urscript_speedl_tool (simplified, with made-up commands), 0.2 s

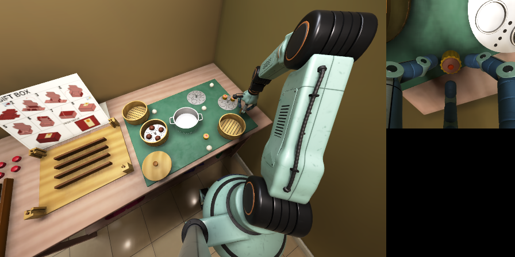R 319 654 505, 0 100 0, 46 0 89, 42, tips 0 -28 146, 25 15 146, -26 15 146. Base. Camera 705, 0 87 49, 100 0 0

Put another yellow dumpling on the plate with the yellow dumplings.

speedl(in_tool([0.000, 0.001, 0.061, 0.00, 0.00, 0.00]), a=5)
rq_move(195)
set_thumb([0.000, 0.016, 0.000])
set_index([-0.012, -0.006, 0.000])
set_middle([0.006, -0.003, 0.000])
set_base([0.000, 0.000, 0.00])
